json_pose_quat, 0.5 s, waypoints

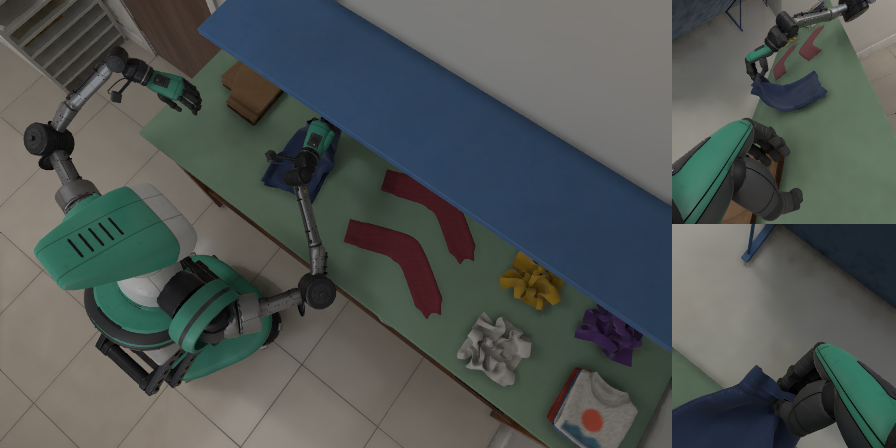R 761 -96 140, 65 16 -74, 72 18 67, 0, tips 14 35 122, 21 49 125, 3 47 125, -12 47 122, -27 49 110. L 547 283 147, 7 -16 -99, -40 90 -17, 43, tips 15 -18 124, 21 -76 126, 4 -76 125, -13 -76 121, -27 -78 109. Base. Camera 297 -501 1219, 21 17 -96, 61 -79 0
{"right": {"position": [0.761, -0.096, 0.140], "rotation": [0.221, 0.576, 0.735, 0.281], "gripper": 0.000, "thumb": [0.014, 0.035, 0.122], "index": [0.021, 0.049, 0.125], "middle": [0.003, 0.047, 0.125], "ring": [-0.012, 0.047, 0.122], "little": [-0.027, 0.049, 0.110]}, "left": {"position": [0.547, 0.283, 0.147], "rotation": [0.016, -0.209, 0.974, -0.084], "gripper": 0.043, "thumb": [0.015, -0.018, 0.124], "index": [0.021, -0.076, 0.126], "middle": [0.004, -0.076, 0.125], "ring": [-0.013, -0.076, 0.121], "little": [-0.027, -0.078, 0.109]}, "base": [0.000, 0.000, 0.000]}

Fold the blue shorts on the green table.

{"right": {"position": [0.760, -0.096, 0.140], "rotation": [0.220, 0.576, 0.736, 0.281], "thumb": [0.020, 0.066, 0.106], "index": [0.018, 0.025, 0.112], "middle": [0.006, 0.036, 0.118], "little": [-0.028, 0.050, 0.110]}, "left": {"thumb": [0.015, -0.017, 0.124], "ring": [-0.013, -0.076, 0.122]}, "base": [-0.011, -0.003, 0.000]}
